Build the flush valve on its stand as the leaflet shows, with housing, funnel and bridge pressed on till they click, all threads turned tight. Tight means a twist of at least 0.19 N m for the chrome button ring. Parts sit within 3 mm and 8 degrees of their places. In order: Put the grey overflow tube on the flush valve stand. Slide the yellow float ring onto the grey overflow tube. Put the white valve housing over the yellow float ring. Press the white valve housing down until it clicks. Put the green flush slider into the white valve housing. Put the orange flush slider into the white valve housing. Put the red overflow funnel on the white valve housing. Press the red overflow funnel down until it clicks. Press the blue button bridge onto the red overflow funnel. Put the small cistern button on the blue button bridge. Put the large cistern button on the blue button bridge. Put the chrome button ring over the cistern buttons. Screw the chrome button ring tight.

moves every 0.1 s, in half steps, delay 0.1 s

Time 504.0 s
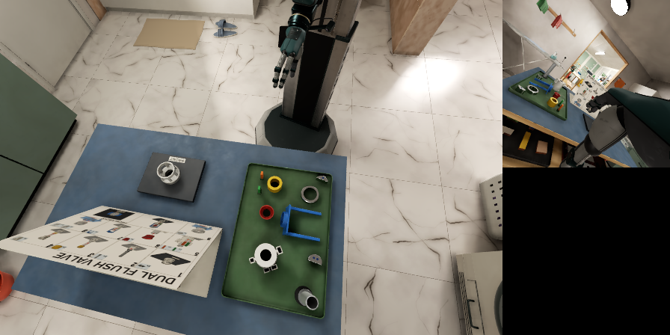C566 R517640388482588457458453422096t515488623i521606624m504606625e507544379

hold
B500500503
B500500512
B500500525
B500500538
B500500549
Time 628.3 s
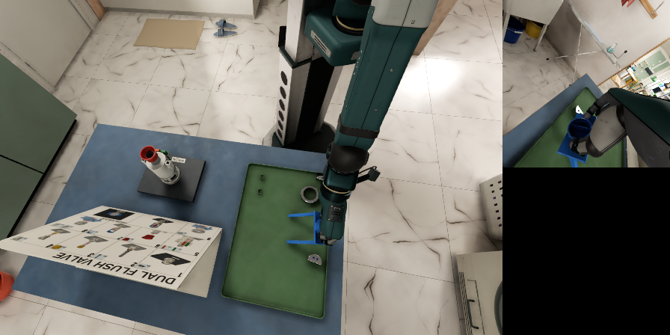C566 R536659277491600501488500401026t516518624i515573625m506545564e553536358

R500432500t501517497i502484496m500500499
R502412501i502483496
R502400501
R500396500
R498394499
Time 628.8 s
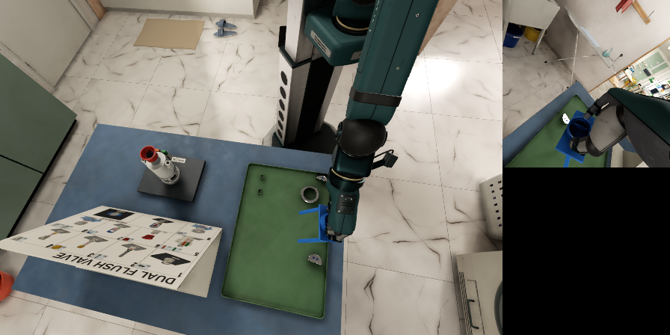C566 R536635277491600501488500401026t516518624i515573625m506545563e556524370

R498392499
R496392502501502498500
R489394502499506497500
R464408507496516495500
R436424512494526491500
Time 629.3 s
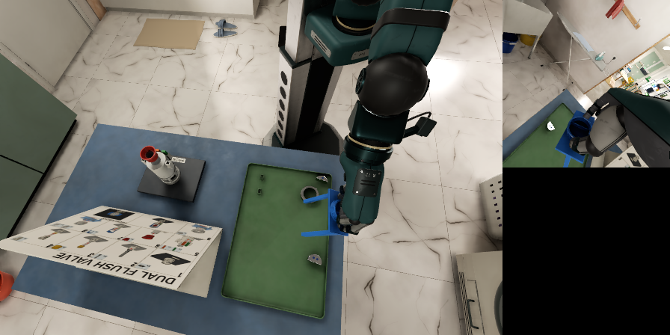C566 R533607278493600500482499402026t516518624i515573625m506545563e558516384

R411450517491534489500
R396470521489540488500
R392486528489542488500
R389490531487542487500
R389492535486542488500
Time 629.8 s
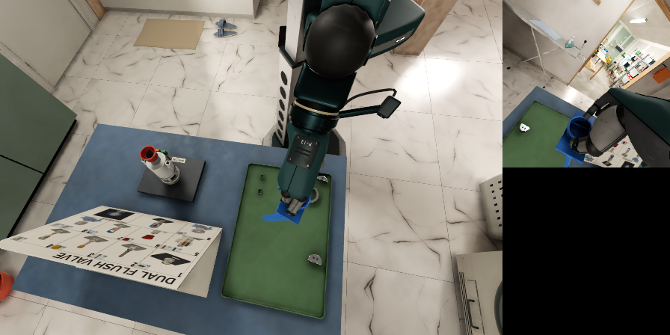C566 R507599284504599490448494415026t516518624i515573625m506545563e553515389

R390492537486542488500
R391492539486540488500
R390494541485540490500
R392494545484540492500
R394494549484538492500
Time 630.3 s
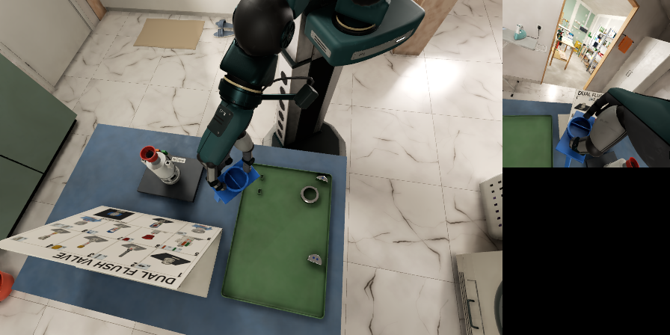C566 R479597293508596474419491442026t516518624i515573625m506545563e546515391

R396494550484538492500
R396496553484538492500
R398496554484538492500
R401496556483536493500
R402498559482536495500
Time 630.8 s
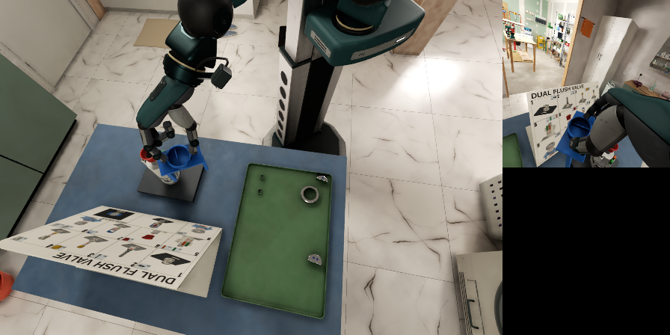C566 R452595306504590457404493475026t516518624i515573625m506545563e538517393

R402498562480536494500
R404498563480536494500
R406502564480534494500
R411514563482534495500
R418530560481530496500
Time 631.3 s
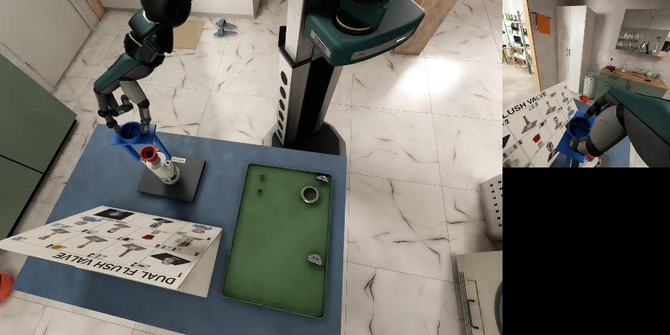C566 R427596321493581442400498508026t516518624i515573625m506545563e528521395

R441560544487522498500
R468582526493512500500
R487580513
R497562505
R499534504
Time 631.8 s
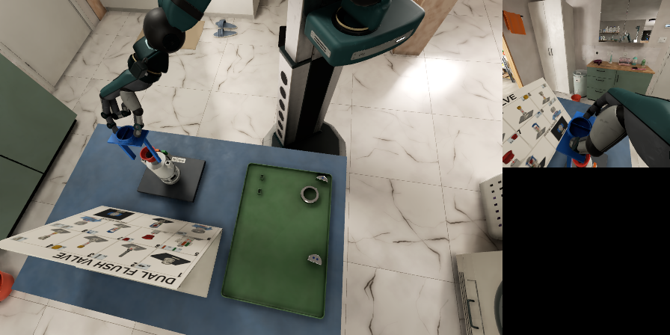C566 R418613327488577437402500519026t516518624i515573625m506545563e519528393

hold
hold
Rt500517497i502484497m500500499
R502500501
R503504507498502499500
R504510512497504498500t500511498i501488498
